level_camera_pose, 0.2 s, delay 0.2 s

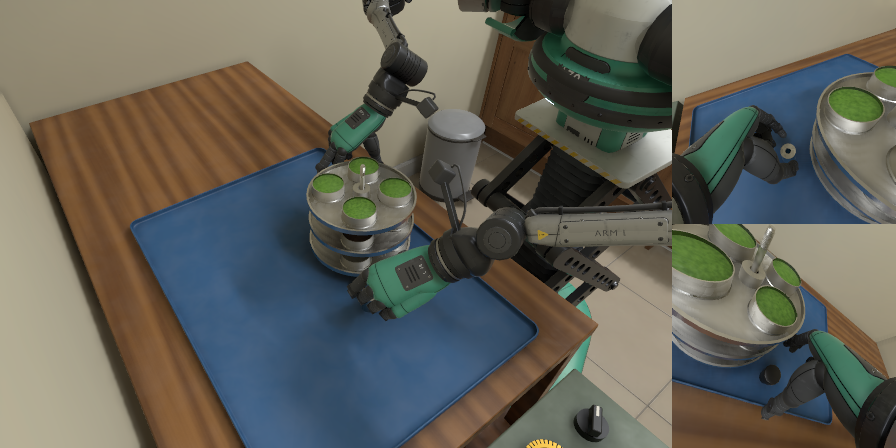R 29 525 674, 1 100 1, -89 1 -46, 96, tips 15 -12 123, 23 105 125, 6 102 125, -10 40 66, -21 39 60. L 52 532 419, -22 87 45, 89 -1 45, 26, tips 15 -18 124, 15 -75 125, 7 -43 74, -10 -40 66, -22 -39 60. Camera 1410, -1 69 72, 100 1 0
R507631419501600501411501454096t500500500i500500500m500500500r500500500l500500500 L513633355478587545589499545026t500500500i500500500m500500500r500500500l500500500

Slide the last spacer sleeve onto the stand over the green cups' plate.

R507631419501600501411501454083t500510501i500488501m500490500r500500499 L513636355478587545589499545025t500498500i500501500r501500500
